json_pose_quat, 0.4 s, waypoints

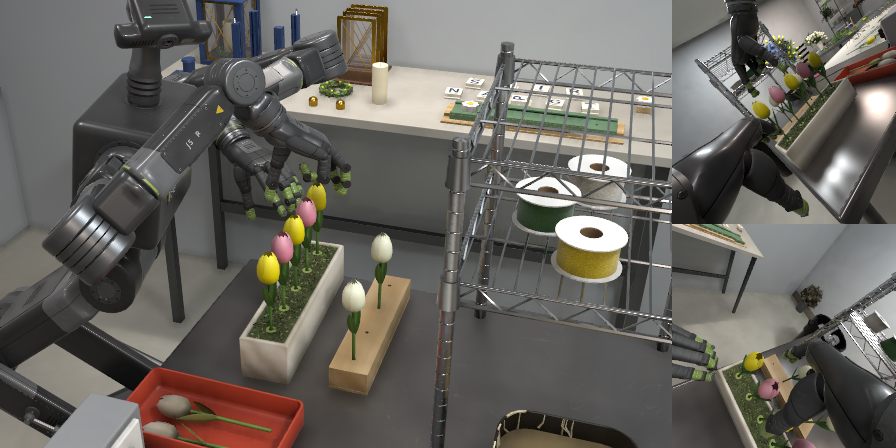R 404 -294 223, 0 1 -100, 94 34 0, 96, tips 15 -11 123, 24 103 125, 7 105 125, -10 41 66, -21 39 60. L 316 -165 109, 33 -31 -89, -65 61 -45, 96, tips 15 12 123, 21 -106 124, 4 -107 125, -13 -107 122, -28 -104 102. Camera 577 -1494 840, -9 87 -49, 99 10 0
{"right": {"position": [0.404, -0.294, 0.223], "rotation": [0.004, -0.574, -0.819, -0.002], "gripper": 0.096, "thumb": [0.015, -0.011, 0.123], "index": [0.024, 0.103, 0.125], "middle": [0.007, 0.105, 0.125], "ring": [-0.010, 0.041, 0.066], "little": [-0.021, 0.039, 0.060]}, "left": {"position": [0.316, -0.165, 0.109], "rotation": [0.094, -0.389, 0.891, -0.214], "gripper": 0.096, "thumb": [0.015, 0.012, 0.123], "index": [0.021, -0.106, 0.124], "middle": [0.004, -0.107, 0.125], "ring": [-0.013, -0.107, 0.122], "little": [-0.028, -0.104, 0.102]}}

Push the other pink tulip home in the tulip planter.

{"right": {"position": [0.383, -0.311, 0.256], "rotation": [0.001, -0.574, -0.819, -0.001], "thumb": [0.015, -0.012, 0.123], "index": [0.024, 0.106, 0.125], "middle": [0.007, 0.106, 0.125]}, "left": {"position": [0.321, -0.130, 0.127], "rotation": [0.094, -0.388, 0.892, -0.213], "index": [0.021, -0.107, 0.124], "middle": [0.004, -0.106, 0.125]}}
